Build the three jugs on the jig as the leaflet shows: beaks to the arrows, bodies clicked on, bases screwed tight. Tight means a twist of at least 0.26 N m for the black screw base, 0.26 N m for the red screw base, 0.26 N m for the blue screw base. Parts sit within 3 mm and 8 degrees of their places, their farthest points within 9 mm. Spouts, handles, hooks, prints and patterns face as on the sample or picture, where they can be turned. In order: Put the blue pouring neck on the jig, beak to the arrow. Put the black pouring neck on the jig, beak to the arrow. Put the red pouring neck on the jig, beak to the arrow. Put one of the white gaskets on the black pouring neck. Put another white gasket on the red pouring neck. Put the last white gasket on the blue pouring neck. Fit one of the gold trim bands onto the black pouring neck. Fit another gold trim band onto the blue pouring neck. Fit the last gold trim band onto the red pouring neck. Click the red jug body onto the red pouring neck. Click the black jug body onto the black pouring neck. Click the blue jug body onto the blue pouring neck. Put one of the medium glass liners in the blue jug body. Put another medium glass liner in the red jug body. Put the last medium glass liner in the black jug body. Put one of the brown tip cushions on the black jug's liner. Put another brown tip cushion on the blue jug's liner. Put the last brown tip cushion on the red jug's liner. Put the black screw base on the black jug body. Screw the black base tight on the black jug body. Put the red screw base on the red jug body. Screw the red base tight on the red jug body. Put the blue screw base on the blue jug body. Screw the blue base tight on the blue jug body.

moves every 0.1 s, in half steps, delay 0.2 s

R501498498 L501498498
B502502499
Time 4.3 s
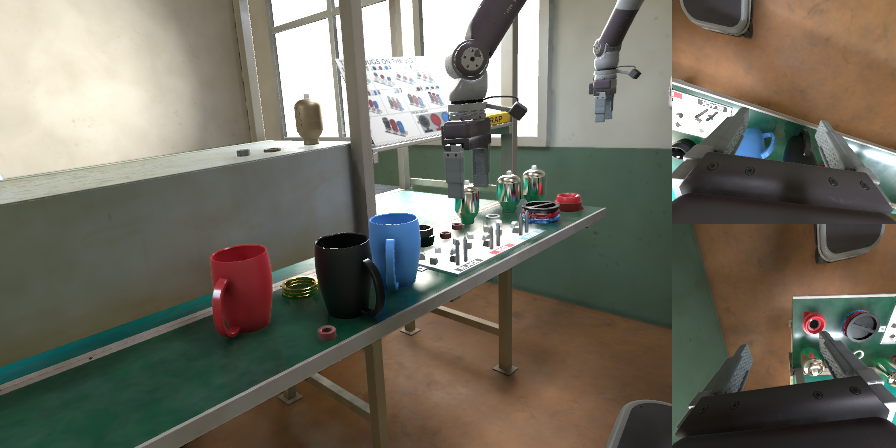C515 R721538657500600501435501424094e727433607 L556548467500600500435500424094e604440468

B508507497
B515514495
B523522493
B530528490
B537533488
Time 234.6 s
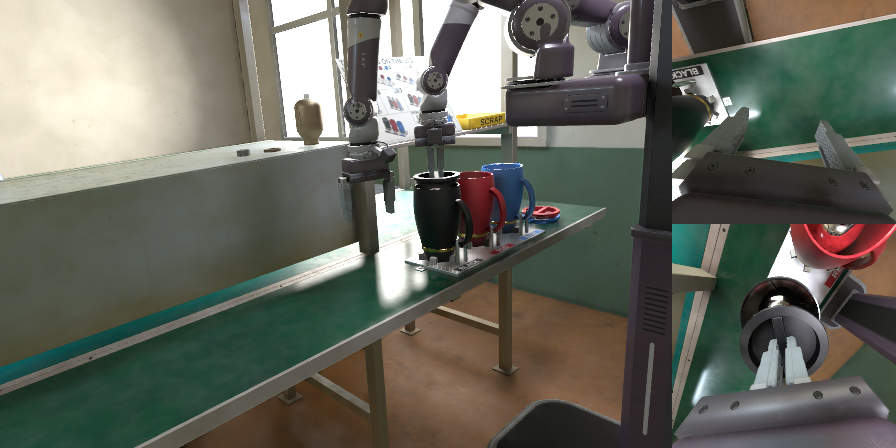C515 R557554544500600500599500483011e596439545 L511566509500600500406500465094e529441504

R506508515
R505512504
R503512500
R503510500
R503508500
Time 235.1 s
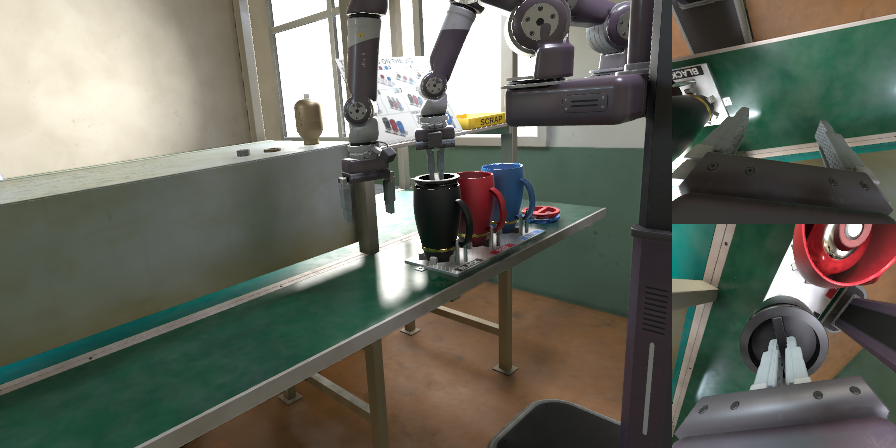C515 R558557548501600500599500483011e595441548 L511566508500600500406500465094e529441504

R503504500500500500500
R503504500
hold
hold
hold
hold
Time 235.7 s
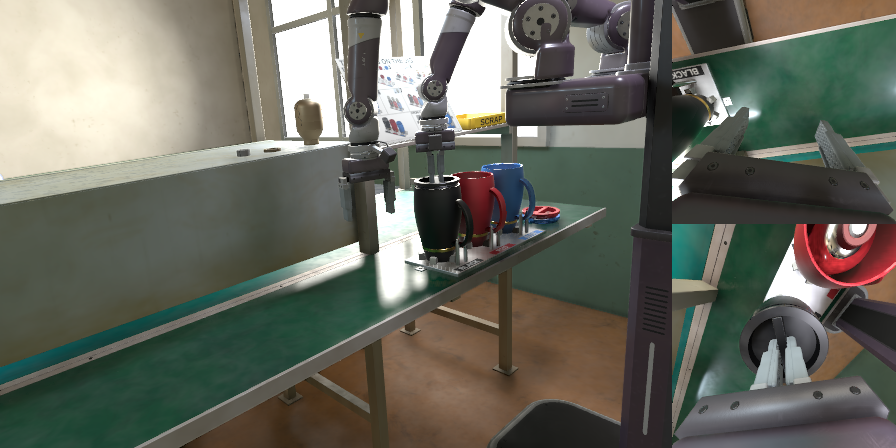C515 R557558549500600500599500483011e595442548 L511566509500600500406500465094e528441504

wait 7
R503504500500526500500
R503504500502556501500
R503504500502582501500
R503504500502598501500
R503504500502604501500
R502504501503606500500
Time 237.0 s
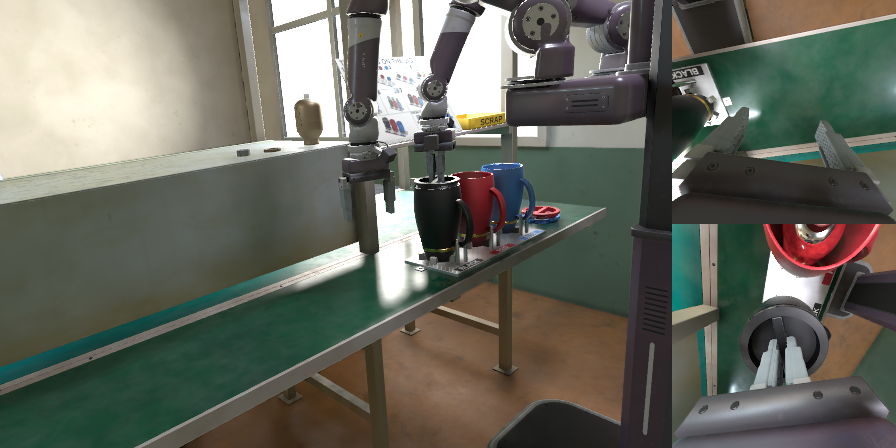C515 R558558548500600500581500441011e595442548 L511566509500600500406500465094e528441504

R502504501503608500500
R502504501503610500500
R503504502503608500500
R504504501503606500500
R504504501503608500500
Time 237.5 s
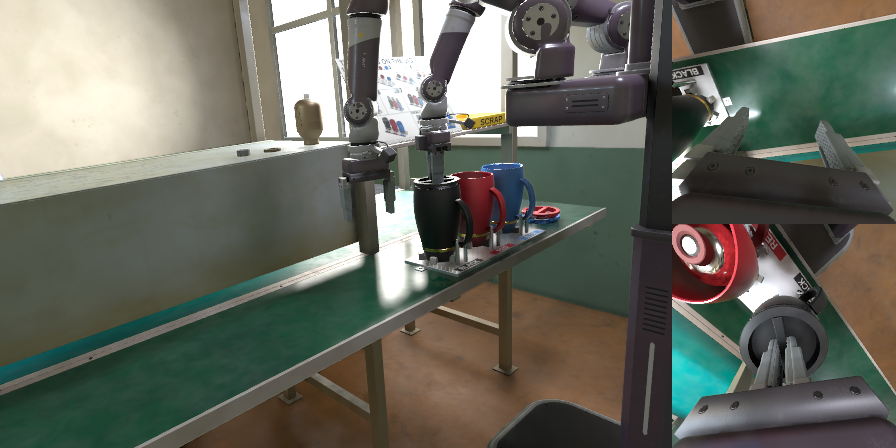C515 R557558548500600500496500400011e595442548 L511566508500600500406500465094e528441504

R504504501503606500500
R504502501503608500500
R504502501501608498500
R504502501501608498500
R504502501501608498500
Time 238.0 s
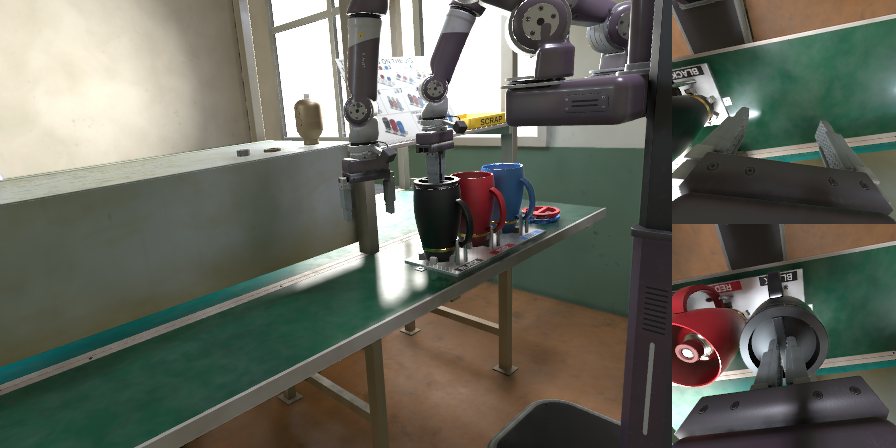C515 R557558548499600500419499441011e595442548 L511566509500600500406500465094e528441504

R504502501501608498500
R504502501501608498500
R507502500501608498500
R506502499501608498500
R506500499501608498500
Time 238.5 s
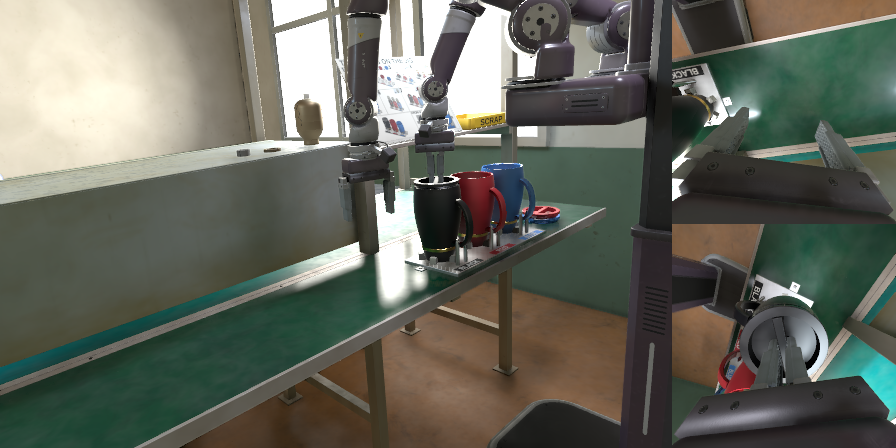C515 R557558549499600500407499536011e595442548 L511566508500600500406500465094e528441504

R506500499501602498500
R506500499500576497500
R506500499500548497500
R506500499500522497500
R506500499500508497500
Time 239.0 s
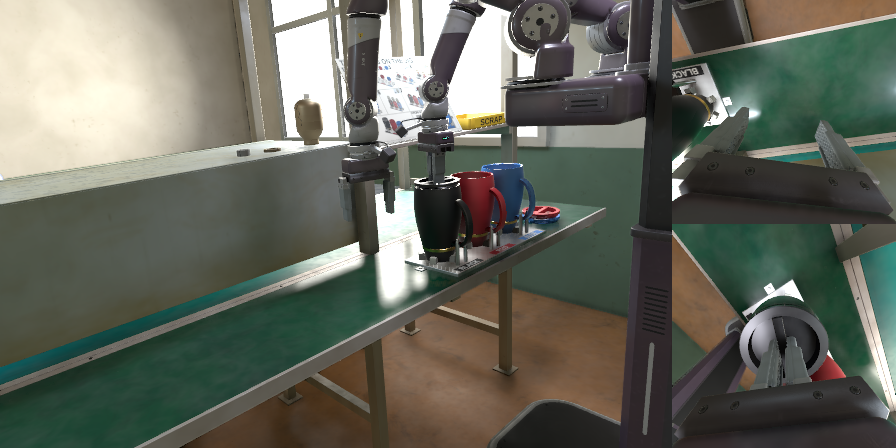C515 R557559549499600500471499596011e595442548 L511566509500600500406500465094e529441504

hold
hold
R506500499500500497536
hold
hold
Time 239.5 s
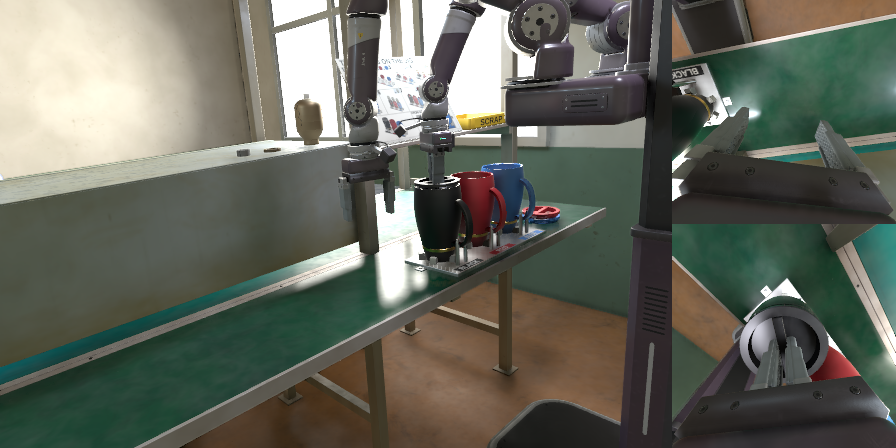C515 R557559549499600501481499598011e595442548 L511566509500600500406500465094e529441504

R500498500
R502496501500498500500
R502482501500488500500
R501470498500474500500
R501478498499458502500
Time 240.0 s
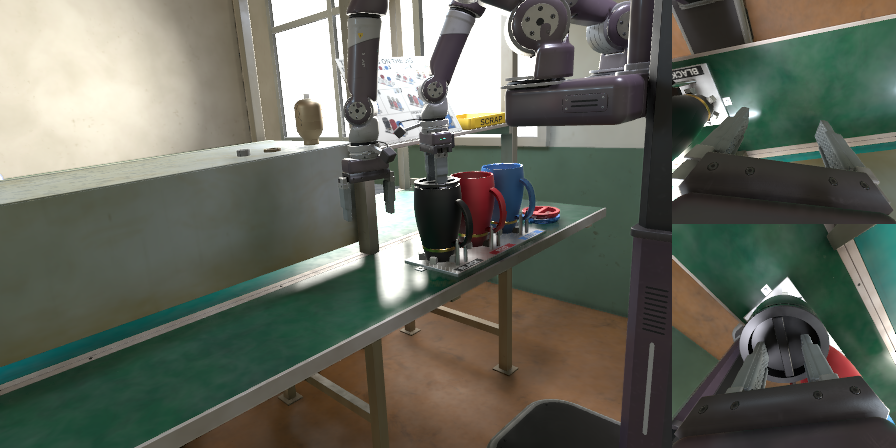C515 R558558549500600500480500598047e595442548 L511566509500600500406500465094e529441504

R503492500500442500500
R503498500500422500500
R503498500498406499500
R503498500498398499500
R503498500500396500500
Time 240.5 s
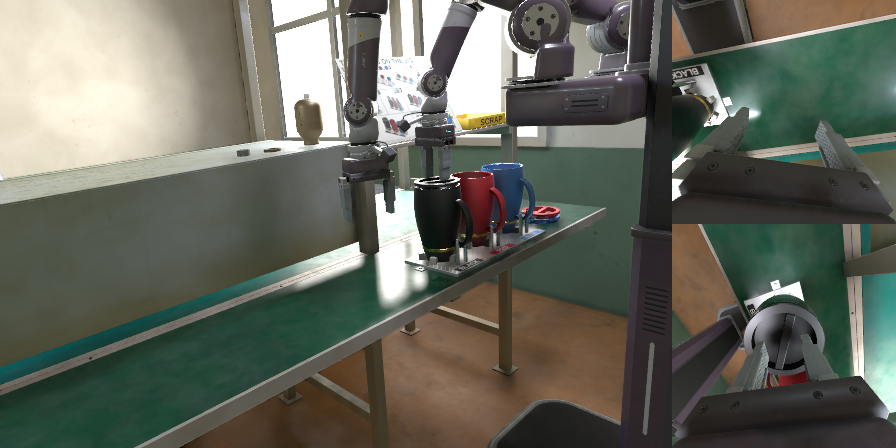C515 R557555548500600501439500579047e596440548 L511566509500600500406500465094e529441504

R503498500500394500500
R504498501498394499500
R504498501498396499500
R503500500499396502500
R503500500499396502500
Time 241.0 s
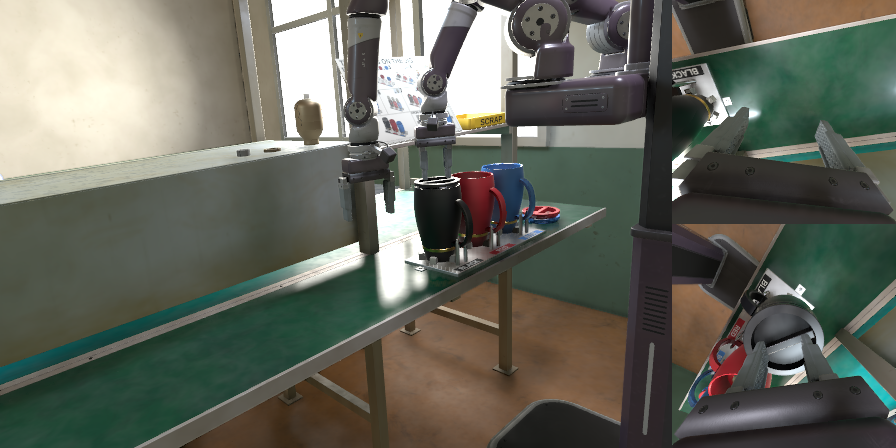C515 R557555548500600501400500495047e596440548 L511566509500600500406500465094e529441504

R503498500500394500500
R503498500500394500500
R503498500498394499500
R503498500498396499500
R503498500500396500500
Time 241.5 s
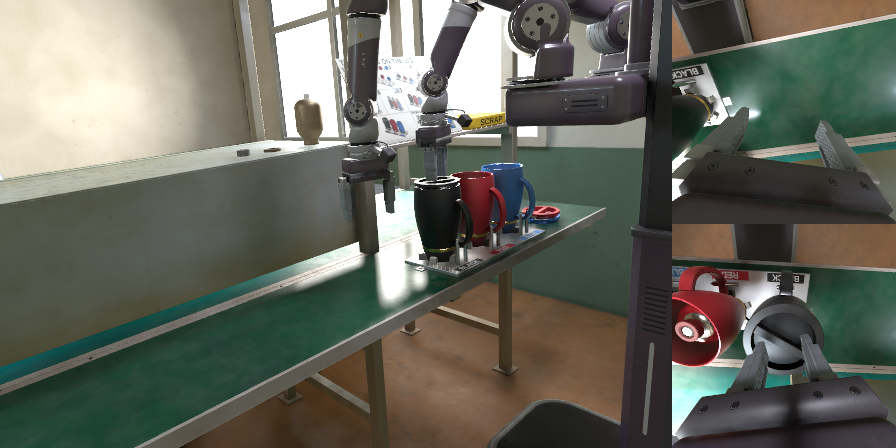C515 R558555548500600500458500409047e596440548 L511566509500600500406500465094e529441504

R503498500500394500500
R503498500500394500500
R503498500500396500500
R503498500500396500500
R504498501500396500500
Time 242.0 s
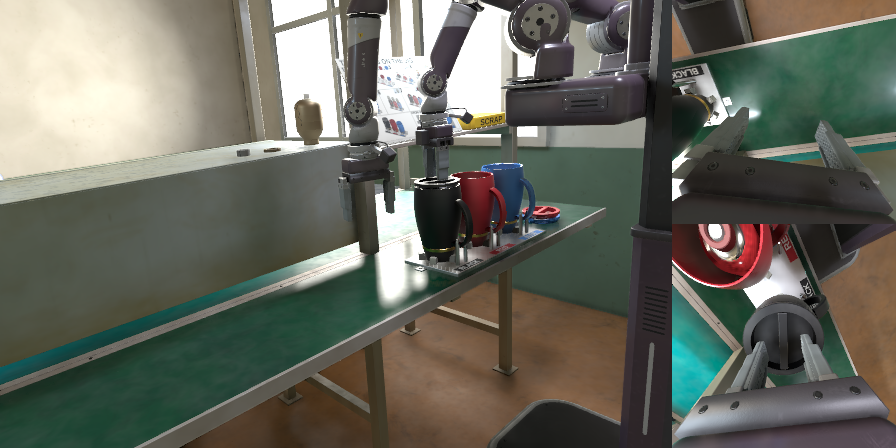C515 R557555548500600500543500410047e596440548 L511566509500600500406500465094e529441504

R504498501500396500500
R503498500500394500500
R503498500498394499500
R503498500498394499500
R502498501500396500500
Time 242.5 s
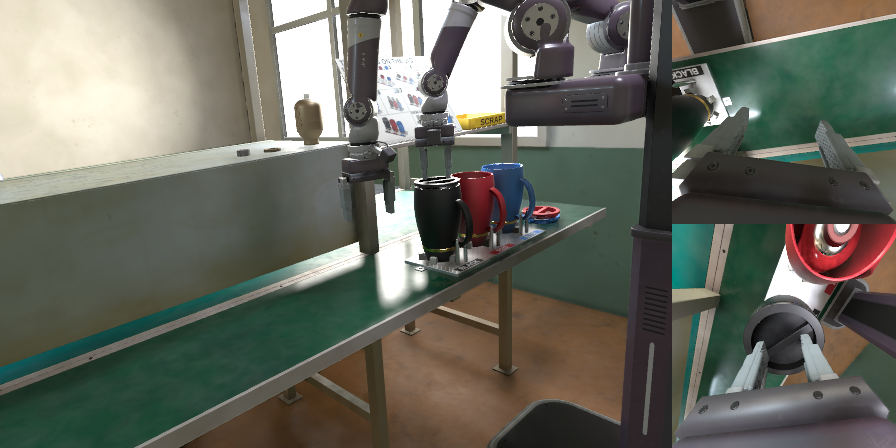C515 R558555548500600500600500495047e597440548 L511566509500600500406500465094e529441504

R502498501499396502500
R503498500499396502500
R503498500500402500500
R503500500500412500500
R503512500500438500500
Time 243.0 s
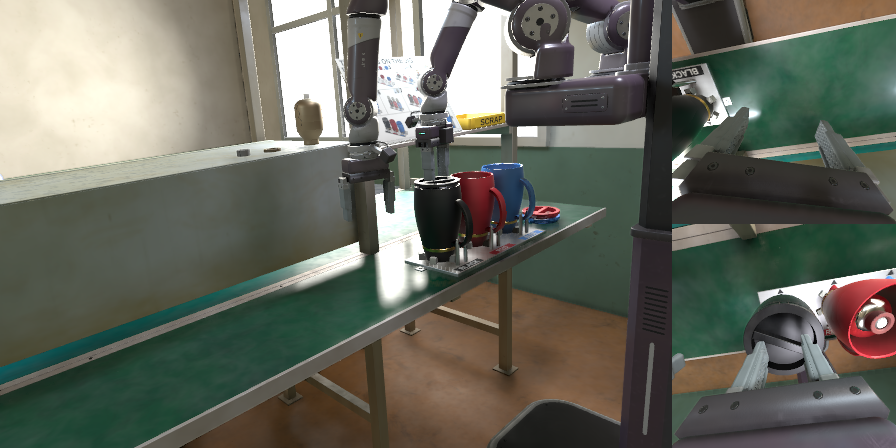C515 R558555549500600500568500574047e597440548 L511566509500600500406500465094e529441504

R503522500500464500500
R503520500500482500500
R503510500
R503502500499498502500
hold
